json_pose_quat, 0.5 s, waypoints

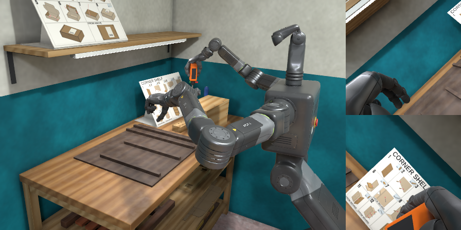R 631 -346 320, 8 0 -100, 98 18 8, 34, tips -2 21 122, 22 67 125, 5 75 126, -13 67 122, -28 68 109. L 497 270 272, 41 -11 -91, -88 23 -42, 38, tips 15 -20 124, 24 -73 125, 6 -73 125, -10 -40 66, -21 -39 60. Base. Camera -141 1244 689, 46 -82 -34, -86 -50 3
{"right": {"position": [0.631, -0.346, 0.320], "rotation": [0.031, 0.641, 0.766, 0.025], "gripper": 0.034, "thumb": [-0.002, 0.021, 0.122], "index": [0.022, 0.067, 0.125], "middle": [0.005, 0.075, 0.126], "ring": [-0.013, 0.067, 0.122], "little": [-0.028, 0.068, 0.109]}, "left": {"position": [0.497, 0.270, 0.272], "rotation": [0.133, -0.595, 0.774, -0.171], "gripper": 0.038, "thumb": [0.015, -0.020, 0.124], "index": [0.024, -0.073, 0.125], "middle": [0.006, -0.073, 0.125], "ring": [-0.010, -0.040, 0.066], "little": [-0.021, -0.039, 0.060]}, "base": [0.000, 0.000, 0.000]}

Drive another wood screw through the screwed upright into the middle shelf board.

{"right": {"position": [0.563, -0.361, 0.397], "gripper": 0.020, "thumb": [0.003, 0.046, 0.115], "index": [0.021, 0.054, 0.121], "middle": [0.005, 0.064, 0.123], "ring": [-0.013, 0.064, 0.121]}, "left": {"index": [0.024, -0.074, 0.125], "ring": [-0.010, -0.040, 0.067]}}
